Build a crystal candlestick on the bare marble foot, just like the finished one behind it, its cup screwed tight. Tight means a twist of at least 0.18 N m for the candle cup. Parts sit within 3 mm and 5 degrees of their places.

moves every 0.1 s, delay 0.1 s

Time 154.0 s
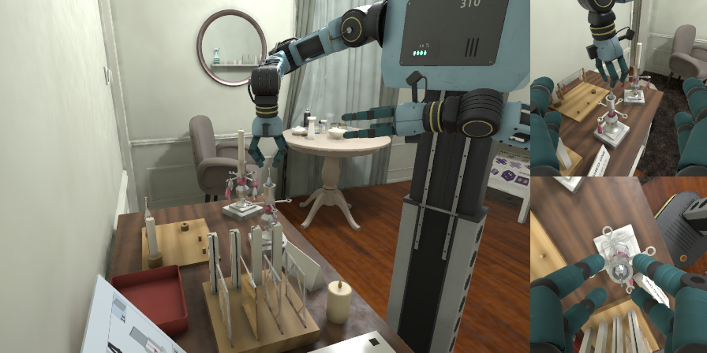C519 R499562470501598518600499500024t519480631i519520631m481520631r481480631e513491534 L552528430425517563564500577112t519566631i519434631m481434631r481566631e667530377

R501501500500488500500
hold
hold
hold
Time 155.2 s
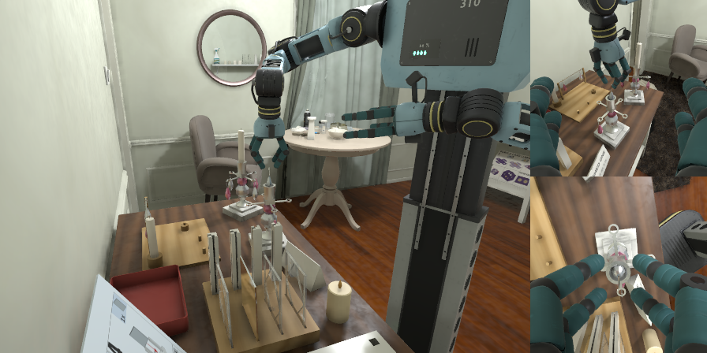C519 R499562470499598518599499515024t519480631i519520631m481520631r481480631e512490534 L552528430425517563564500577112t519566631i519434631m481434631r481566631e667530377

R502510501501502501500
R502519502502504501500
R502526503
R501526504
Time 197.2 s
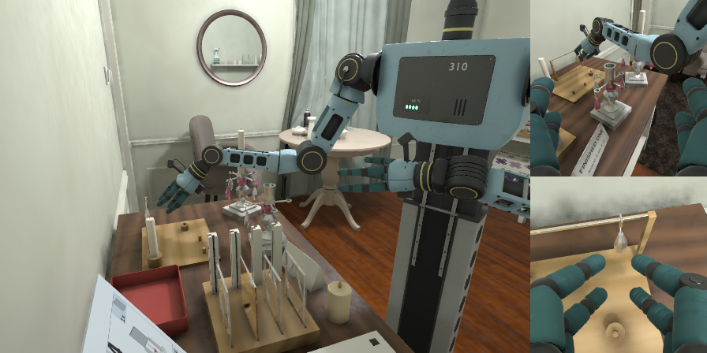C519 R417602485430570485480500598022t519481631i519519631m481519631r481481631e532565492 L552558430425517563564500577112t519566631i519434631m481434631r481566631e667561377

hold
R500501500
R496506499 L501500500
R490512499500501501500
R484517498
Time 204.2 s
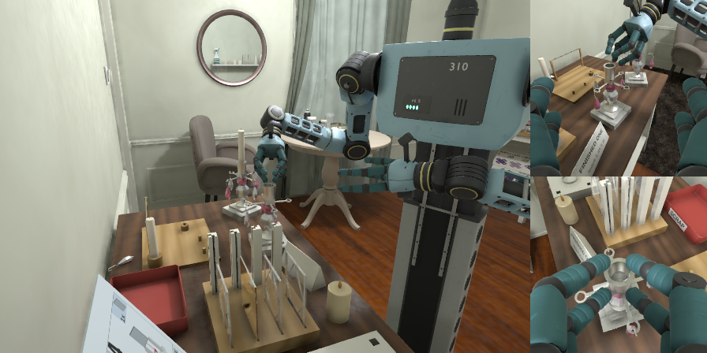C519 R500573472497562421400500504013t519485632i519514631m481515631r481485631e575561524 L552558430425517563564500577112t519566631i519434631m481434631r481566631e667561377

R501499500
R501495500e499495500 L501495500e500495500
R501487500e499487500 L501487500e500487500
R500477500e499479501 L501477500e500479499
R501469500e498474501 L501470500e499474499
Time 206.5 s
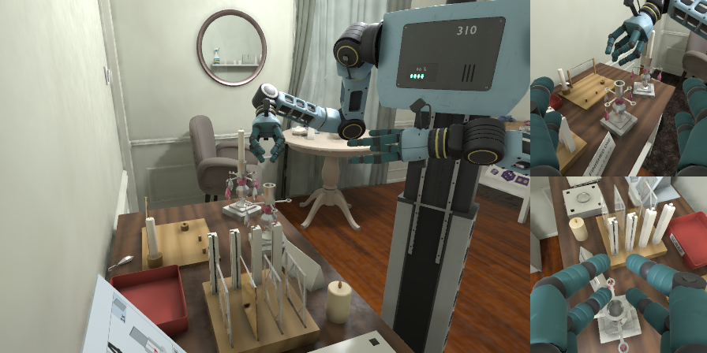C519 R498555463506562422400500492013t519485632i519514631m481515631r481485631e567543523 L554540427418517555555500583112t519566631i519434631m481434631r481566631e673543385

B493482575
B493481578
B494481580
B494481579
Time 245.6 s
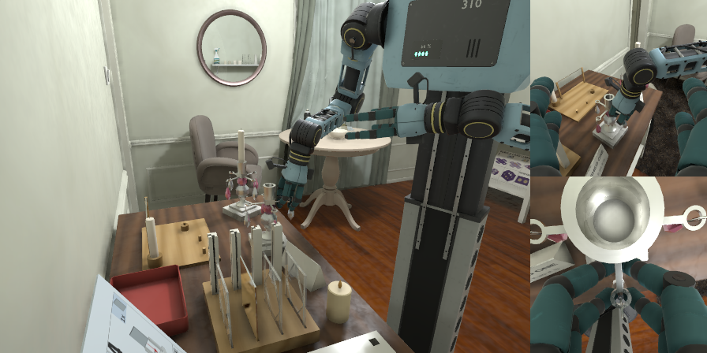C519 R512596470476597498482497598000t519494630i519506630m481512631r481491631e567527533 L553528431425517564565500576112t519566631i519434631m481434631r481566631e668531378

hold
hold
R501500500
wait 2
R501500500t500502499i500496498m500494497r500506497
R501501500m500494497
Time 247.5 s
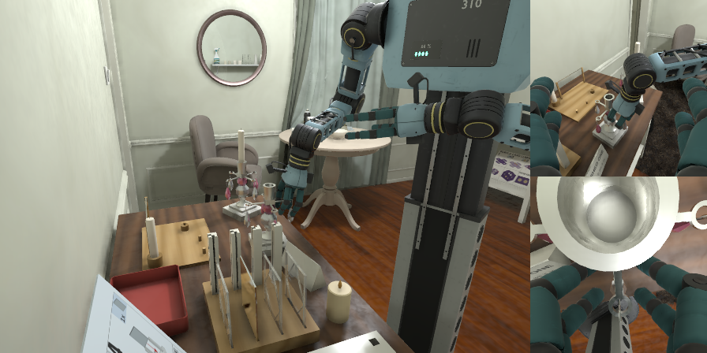C519 R512598470475597498482497598030t519477631i519523631m481523631r481477631e567527533 L553528431425517564565500576112t519566631i519434631m481434631r481566631e668531378

hold
R504487501
R508473501e502492510
R511457502e504489513
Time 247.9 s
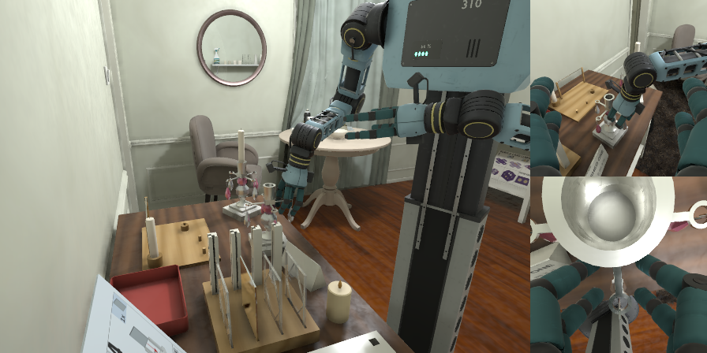C519 R512597470476597498482497598030t519477631i519523631m481523631r481477631e567527533 L553528431425517564565500576112t519566631i519434631m481434631r481566631e668531378

R512450500500500501500t500498500i500502500m500502500r500498500e503489512
R509448489499499503500e499497503
R504451474499499506500e492508491
R495457455498498509500e481522475
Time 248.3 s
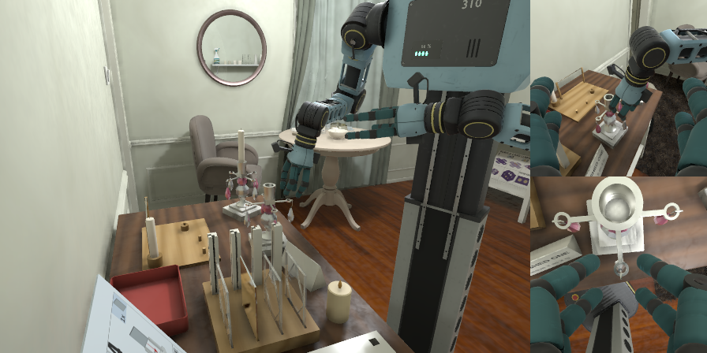C519 R516581469474596497481498598033t519475631i519524632m481525631r481476631e568524537 L553528431425517564565500576112t519566631i519434631m481434631r481566631e668531378

R485464442498497512500e473529461
R472471437497496515500e467530455
R461476440496495518500e466524455
R449482450495495519500e466516464
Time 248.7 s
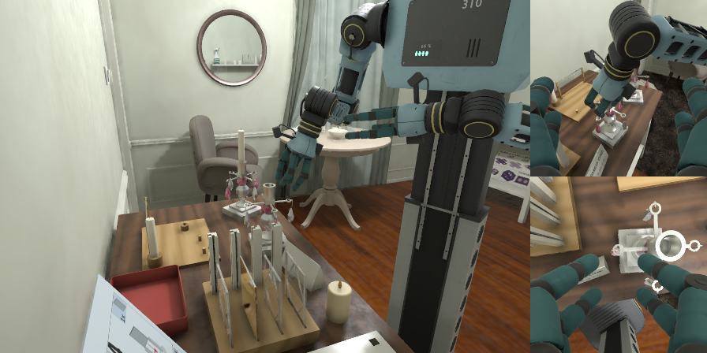C519 R509569448459591493478497597034t519475631i519525632m481525631r481475631e558534522 L553528431425517564564500576112t519566631i519434631m481434631r481566631e668531378

R439488461494495519500e467508474
R431495476494495518500e469500487
R426501488494495517500e472496496
R423506499494495516500e475492503
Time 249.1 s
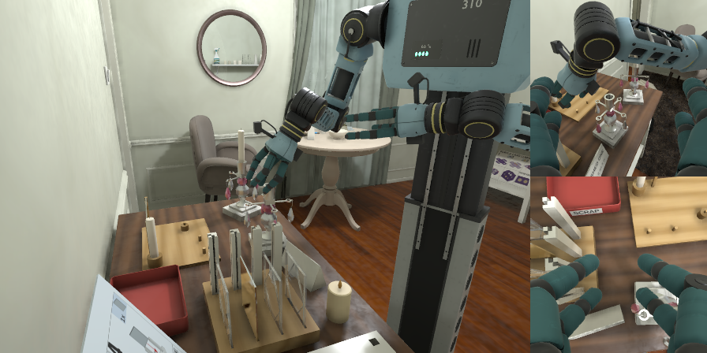C519 R490566438444582487474498597034t519475631i519525632m481525631r481475631e550536515 L553528431425517564564500576112t519566631i519434631m481434631r481566631e668531378

R422509505494495515500e476491505
R423511509494496515500e477491504
R423511510494496515500e477492500
R423512510494496515500e476492496
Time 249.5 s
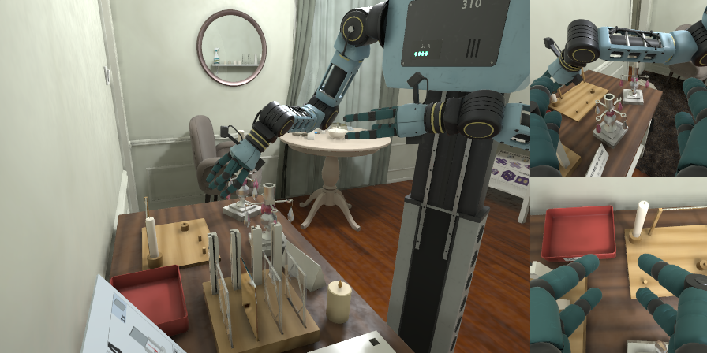C519 R465569438432571479470499595034t519475631i519525632m481525631r481475631e542533515 L553528431425517564565500576112t519566631i519434631m481434631r481566631e668531378

R424512510494496515500
R427515509495496513500
R434518507496497511500
R449521504497498508500
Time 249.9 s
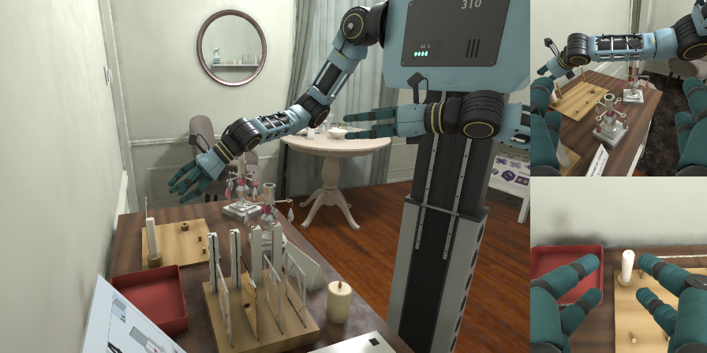C519 R439573439424558472466500594034t519475631i519525632m481525631r481475631e534531512 L553528431425518563564500576112t519566631i519434631m481434631r481566631e668531378

R466522501
R483516500499499503500
hold
R500503501
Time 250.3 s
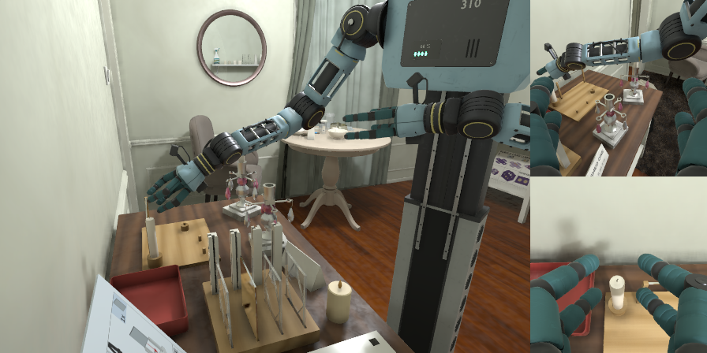C519 R428580439421553470464500593034t519475631i519525632m481525631r481475631e528531504 L553528431425518564565500576112t519566631i519434631m481434631r481566631e668531378

hold
hold
hold
R495509497
R490518494
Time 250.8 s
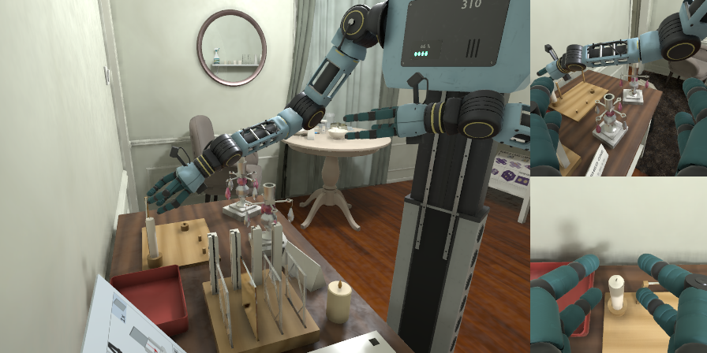C519 R428580439421553470464500593034t519475631i519525632m481525631r481475631e528531503 L553528431425517564565500576112t519566631i519434631m481434631r481566631e668531378

R486526493
R486527492499500500500
R488523494
R492518496
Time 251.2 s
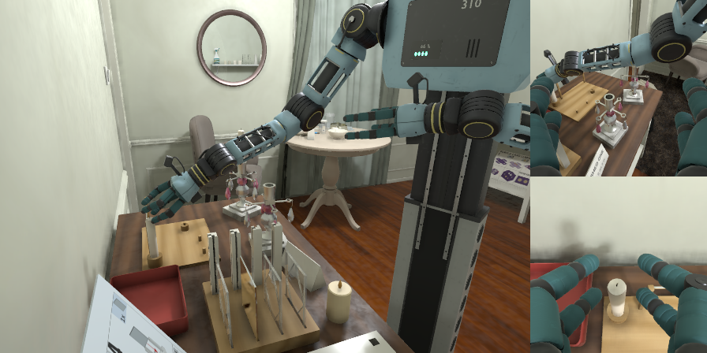C519 R423587437421553470464500593034t519475631i519525632m481525631r481475631e526530495 L553528431425518564565500576112t519566631i519434631m481434631r481566631e668531378

R496510498
hold
hold
hold
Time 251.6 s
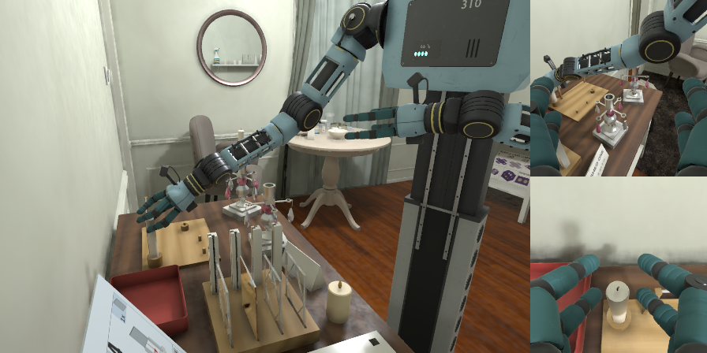C519 R421592436421553469464501593034t519475631i519525632m481525631r481475631e524529488 L553528431425517564565500576112t519566631i519434631m481434631r481566631e668531378

hold
Rt500505500i500494500m500490500r500505500
hold
R502499500t500505500i500494500m500495500r500505500
Rt500505500i500494500m500496500r500505500
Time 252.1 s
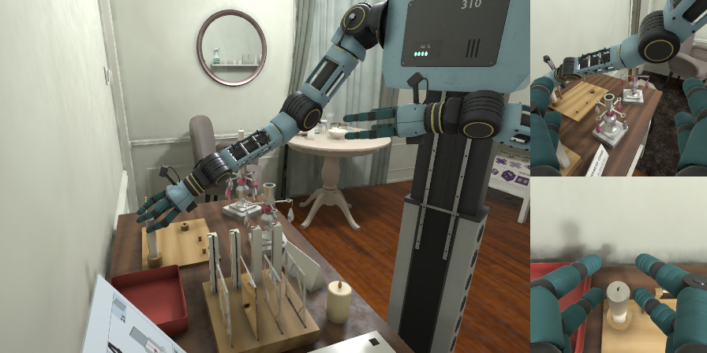C519 R421592436421553469464501593026t519479631i519521632m481518631r481479631e524529488 L553528431425517564565500576112t519566631i519434631m481434631r481566631e668531378

Rt500505500r500505500
Rt500507498i500490497m500489497r500510497
Rt500512495i500480491m500479491r500520492
Rt500501500i500500499m500499500r500502500
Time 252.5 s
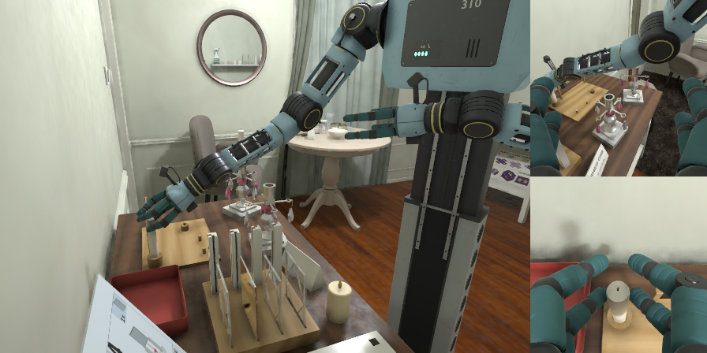C519 R421592436421553469464501593015t519484631i519515631m481517631r481482631e524529488 L553528431425517564565500576112t519566631i519434631m481434631r481566631e668531378

Rt500497502i500505502r500502500
hold
Rt500497501r500504500
hold
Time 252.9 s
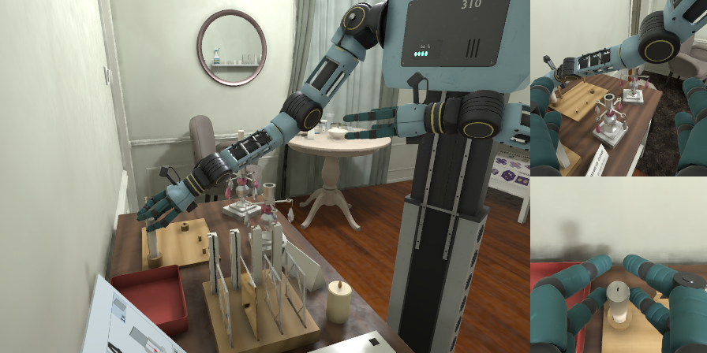C519 R421592436421553469464501593012t519486631i519513630m481517632r481482631e524529488 L553528431425517564565500576112t519566631i519434631m481434631r481566631e668531378

Rm500498499r500504499
Rm500497499r500504499
Rm500496499
Rr500504499
Rm500495499
R501499501r500505498
hold
Rm500495498
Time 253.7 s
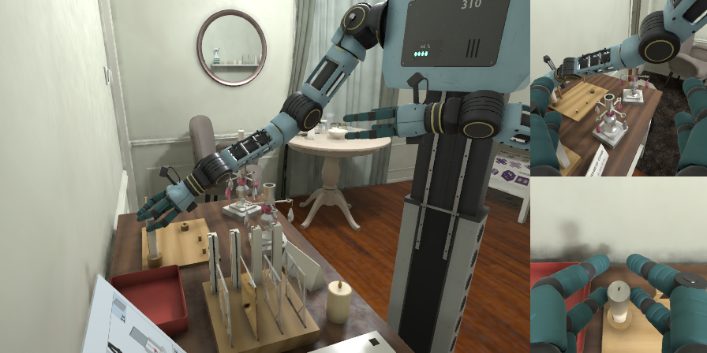C519 R421592436421553469464501593014t519485631i519515631m481517632r481483632e524529488 L553528431425517564565500576112t519566631i519434631m481434631r481566631e668531378

Rm500494498
Rr500505498
Rm500494498
R501497501r500506498
R501486501m500493498
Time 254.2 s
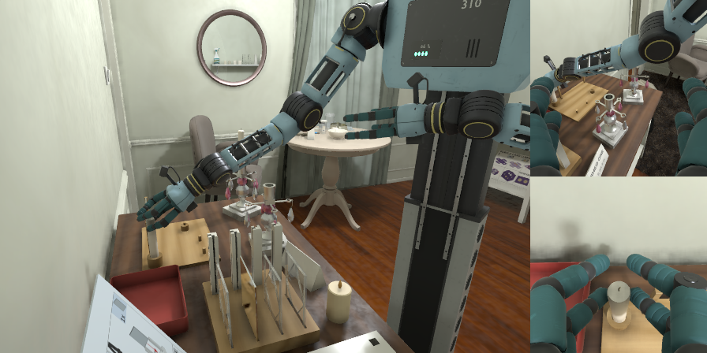C519 R421592436421553469464501593014t519485631i519515631m481517631r481483631e524529488 L553528431425517564565500576112t519566631i519434631m481434631r481566631e668531378

R501473501e497498524
R504461502500499500500
R508455505501497500500m500493498
R521454513501492498500r500507498
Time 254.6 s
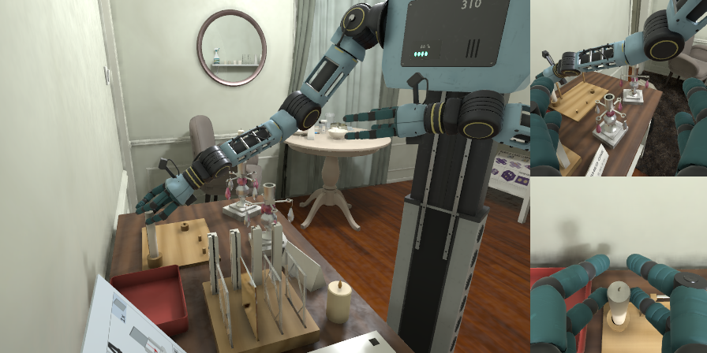C519 R421584437421553469464500593014t519485631i519515631m481517631r481483631e523529498 L553528431425517564565500576112t519566631i519434631m481434631r481566631e668531378

R534454521502487496500m500492498
R548454528502482494500e497457587
R555453532503479494500e494437588
R556455531503478494500m500492497r500508497
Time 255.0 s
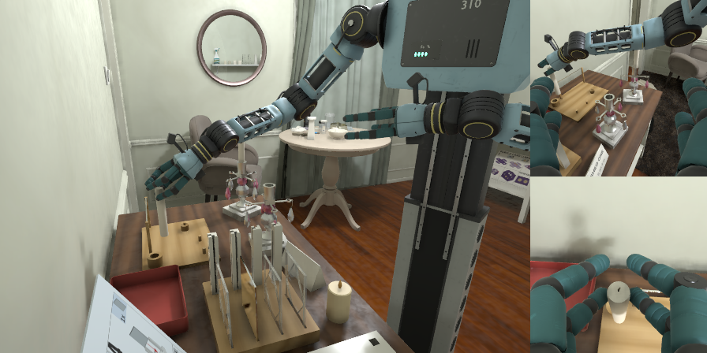C519 R429571443426556462455500589015t519484631i519515631m481516632r481483631e523523516 L553528431425517564565500576112t519566631i519434631m481434631r481566631e668531378

R554457528504479494500e496418565
R552459524504479494500e506429551
R551459521504480494500m500492497e520449541
R550458523504480495500r500509497e537473535
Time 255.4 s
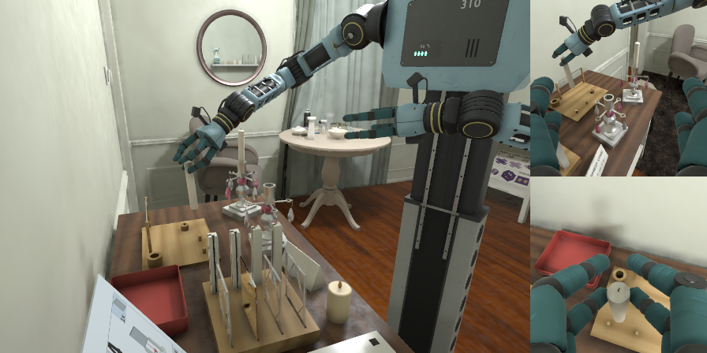C519 R446557454439561450436500577015t519484631i519515631m481516631r481483631e523499540 L553528432425517564565500576112t519566631i519434631m481434631r481566631e668531378

R551455527505479496500e553495531
R554453532505478496500e564515523
R559454532504477498500m500491497e571530512
R565460526501475499500e574543499
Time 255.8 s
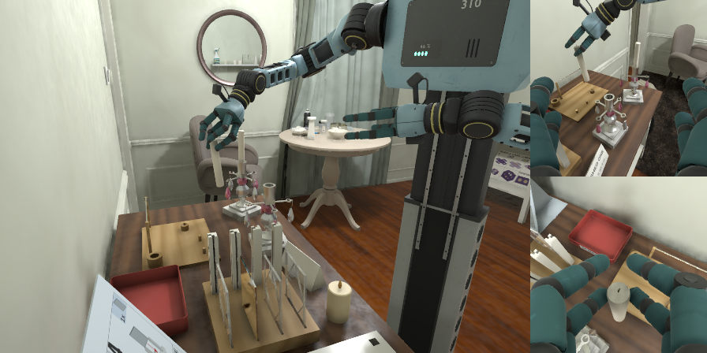C519 R463544462455568441421500561015t519484631i519515631m481516631r481483631e538495551 L553528431425517564565500576112t519566631i519434631m481434631r481566631e668531377

R571474515495474502500r500510497e579553483
R573490503489474504500e579555470
R566505493485477505500e571543467
R553515488485482505500m500491496
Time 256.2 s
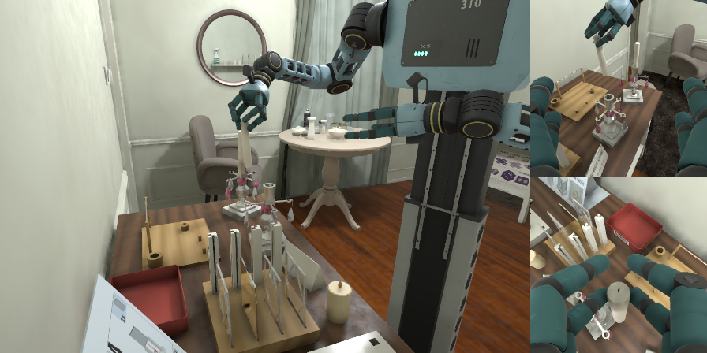C519 R485534469472566430407500537015t519484631i519515631m481516631r481484631e563510548 L553528432425518564565500576112t519566631i519434631m481434631r481566631e668531377

R535521489488489503500r500510497
R519523493493494502500m500490496
R508517497r500511497
hold
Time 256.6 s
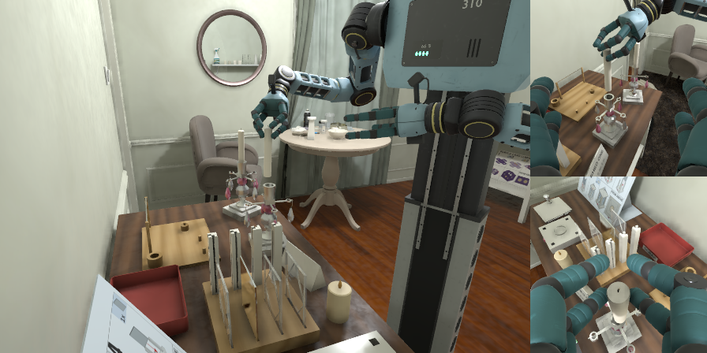C519 R499539465481554418402500522015t519484631i519515631m481516631r481484631e579517541 L554528431425517564565500576112t519566631i519434631m481434631r481566631e668531378

Rr500511496
hold
hold
R501501500500500499500
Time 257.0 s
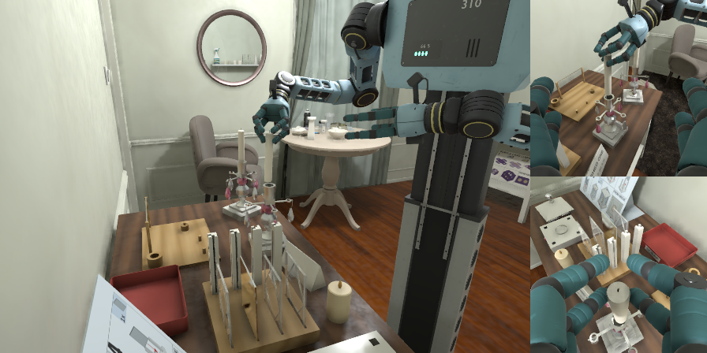C519 R499542465482553417402500521015t519484631i519515631m481516631r481484632e580517540 L553528431425517564565500576112t519566631i519434631m481434631r481566631e668531378

R501504500500500498500m500489497
R501506500501500498500
R501506500501500498500
R501504500r500511495
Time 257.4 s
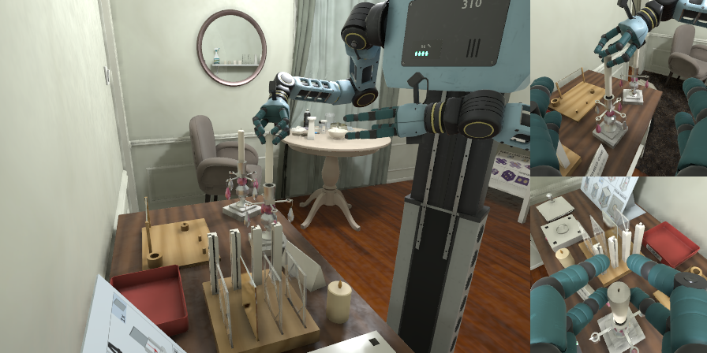C519 R499543465483554417402502521015t519484631i519515631m481516631r481484631e579518540 L553528431425517564565500576112t519566631i519434631m481434631r481566631e668531378

hold
Rm500488496
Rr500511496
hold
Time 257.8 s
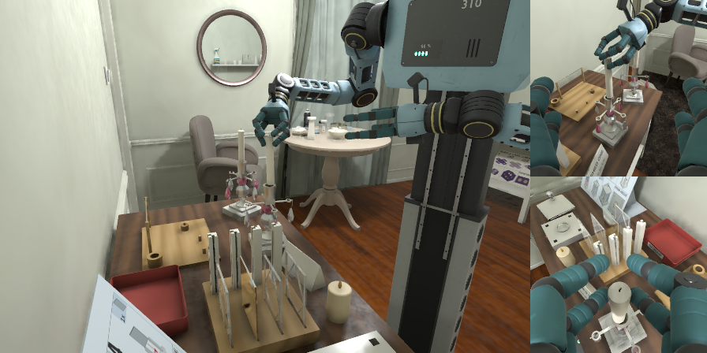C519 R500544465483554418402502521015t519484631i519515631m481517632r481484631e579518540 L553528431425517564565500576112t519566631i519434631m481434631r481566631e668531378

hold
R501500499501500502500
R502500498502500504500m500487495
Rr500512496
R502499499
hold
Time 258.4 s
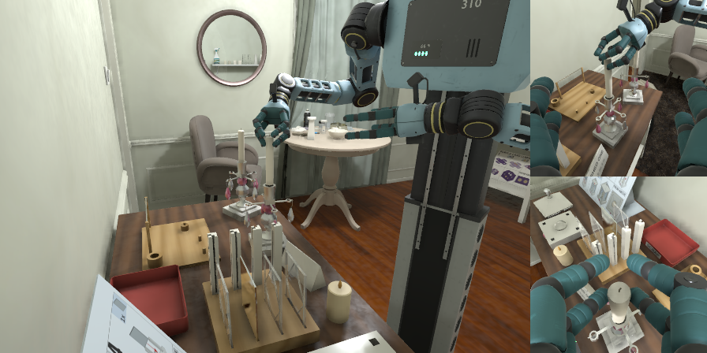C519 R500544465482555418402499521015t519484631i519515631m481516631r481484631e580517540 L553528431425517564565500576112t519566631i519434631m481434631r481566631e668531378

Rm500487495
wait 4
R501500499r500513496
hold
Rm500486495
hold
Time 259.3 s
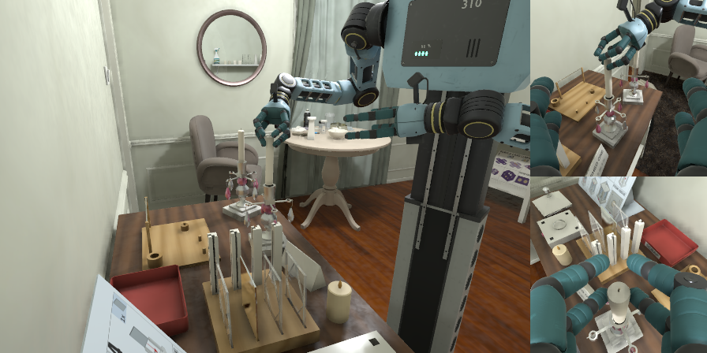C519 R500544465482555418402499521015t519484631i519515631m481516631r481484631e580517540 L553528431425517564565500576112t519566631i519434631m481434631r481566631e668531378

hold
R501501500
R501502500r500514495
R501504500
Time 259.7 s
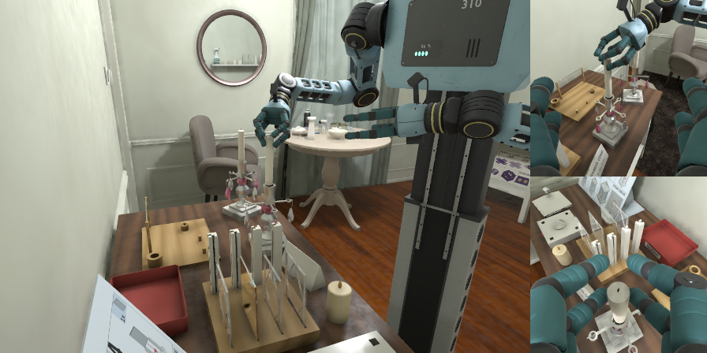C519 R500544465482555418402499521015t519484631i519515631m481516631r481484632e580517540 L553528431425517564565500576112t519566631i519434631m481434631r481566631e668531378

R501505500
R501504500m500486494
Rr500514494
R501501500
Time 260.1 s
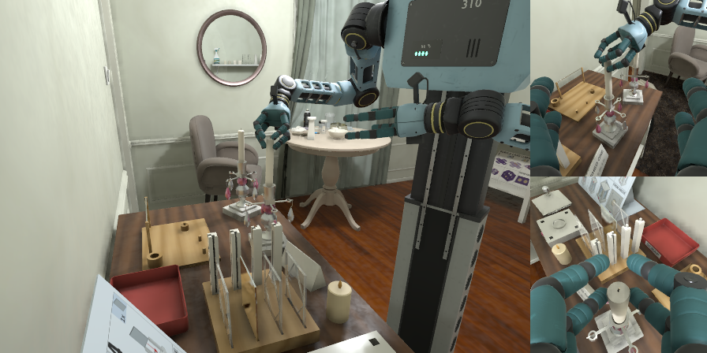C519 R500546465482555418402499521015t519484631i519515631m481516631r481484632e580518540 L553528431425517564565500576112t519566631i519434631m481434631r481566631e668531378

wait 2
Rr500515494
hold
R501503500
R501509500
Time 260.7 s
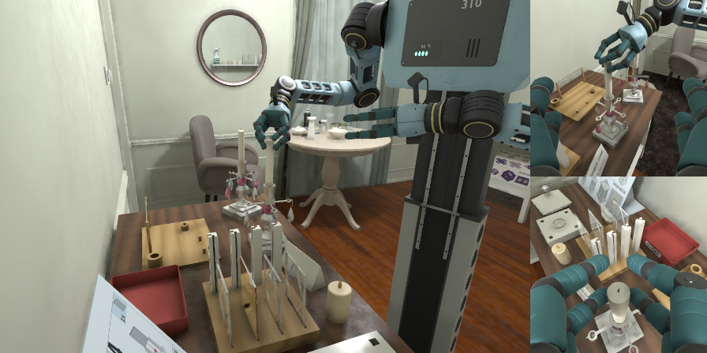C519 R500546465482555418402499521015t519484631i519515631m481516631r481484631e580518540 L553528431425517564565500576112t519566631i519434631m481434631r481566631e668531378

R501513500
R501514500
R501511500
hold
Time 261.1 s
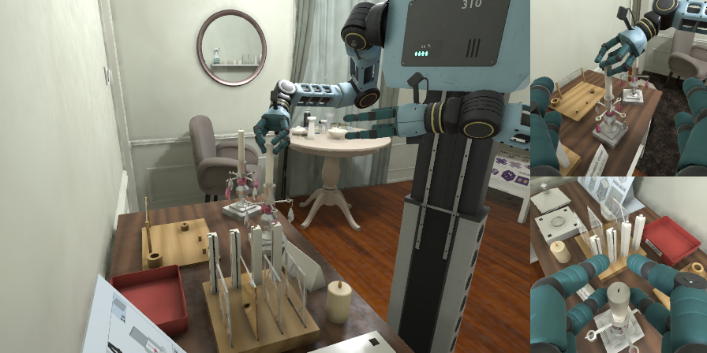C519 R500550465482555418402499521015t519484631i519515631m481516631r481484631e581519539 L553528431425517564565500576112t519566631i519434631m481434631r481566631e668531378

R501503500m500485494
hold
R501500500r500516494
hold
Rt500494500i500506500m500491495r500510495
Rt500490500i500510500m500497496r500504496
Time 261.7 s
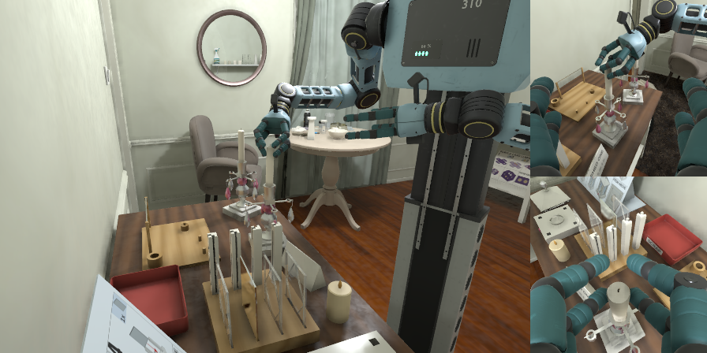C519 R500551465481555418402499521015t519484631i519515631m481516631r481484631e581519539 L553528431425517564565500576112t519566631i519434631m481434631r481566631e668531378

Rm500499496r500502496
Rm500500497r500501497
Rm500501499r500499498
Rm500502500r500498499
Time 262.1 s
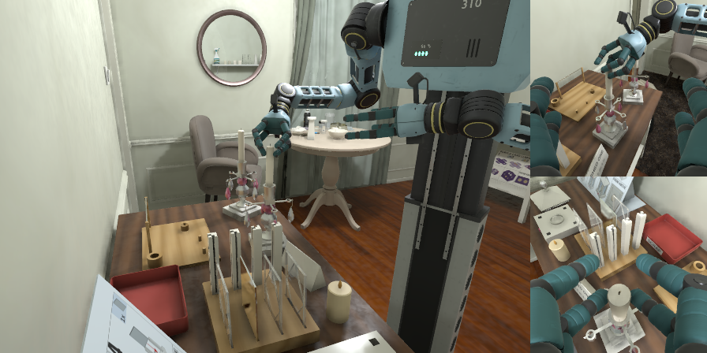C519 R500551465482555418402499521033t519475631i519524631m481518629r481483629e581519539 L553528431425517564565500576112t519566631i519434631m481434631r481566631e668531378

R501498501m500503501r500496500
R503492508m500504502r500495502
R505485516m500506502r500494503e510497499
R507478526m500505502r500495503e515498496
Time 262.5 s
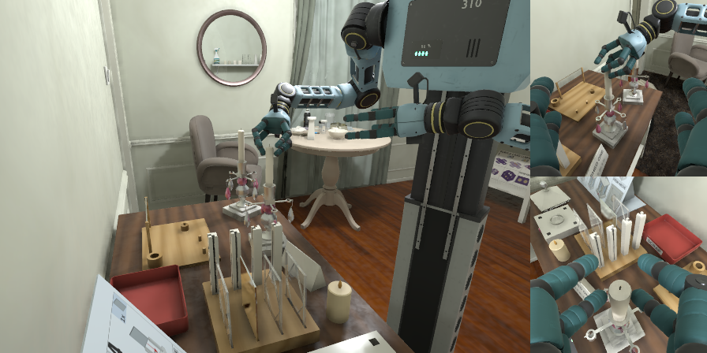C519 R500551465481555418402499521034t519475631i519525631m481520629r481480628e581518539 L553528431425517564565500576112t519566631i519434631m481434631r481566631e668531378

R508473532t500494500i500506500m500509501r500491502e518501490
R510475540t500483500i500518500m500519501r500480501e519505485
R512480545t500483500e519504485
R513488549t500488500e516506484
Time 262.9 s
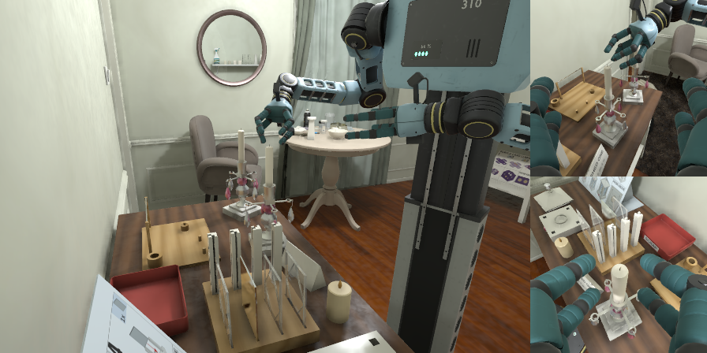C519 R502543475481555419402498521045t519469631i519530631m481529631r481471631e587518537 L553528431425517564565500576112t519566631i519434631m481434631r481566631e668531377

R513494550e513503488
R512498544m500503500e509500493
R510500535
R506500522
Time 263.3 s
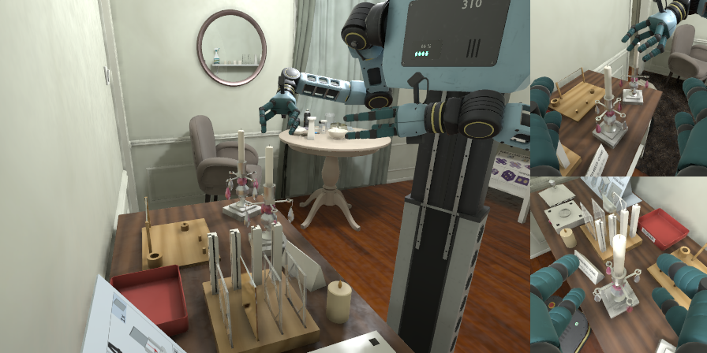C519 R506540491481555418402498522069t519457631i519542631m481542631r481457631e592519532 L553528431425517564565500576112t519566631i519434631m481434631r481566631e668531377

hold
hold
hold
hold
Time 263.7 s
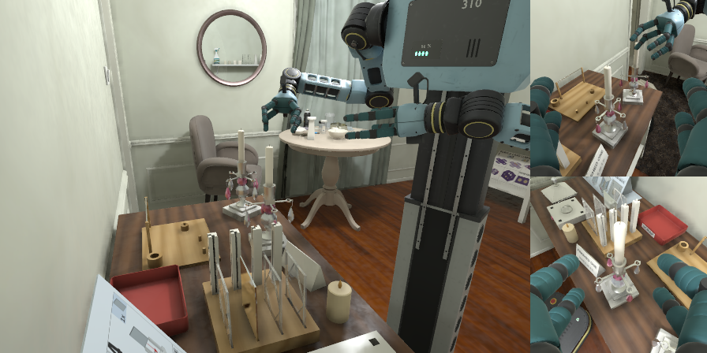C519 R507540496481555418402499521070t519457631i519543631m481543631r481457631e593518533 L553528431425517564565500576112t519566631i519434631m481434631r481566631e668531378

hold
hold
hold
hold
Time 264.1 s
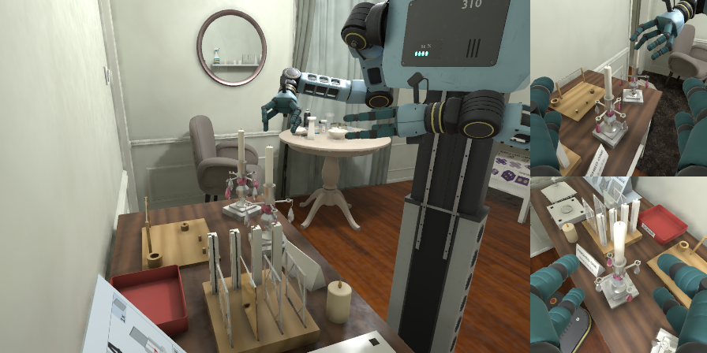C519 R507540496482555418402499521070t519457631i519543631m481543631r481457631e593518533 L553528431425517564565500576112t519566631i519434631m481434631r481566631e668531378

hold
hold
hold
hold
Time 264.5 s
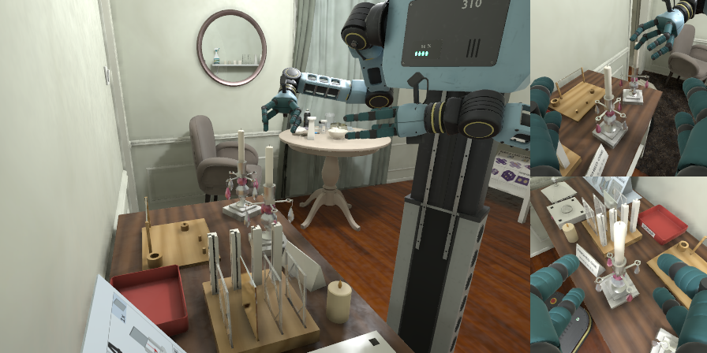C519 R507540496482555418402499521070t519457631i519543631m481543631r481457631e593518533 L553528431425517564565500576112t519566631i519434631m481434631r481566631e668531378

done
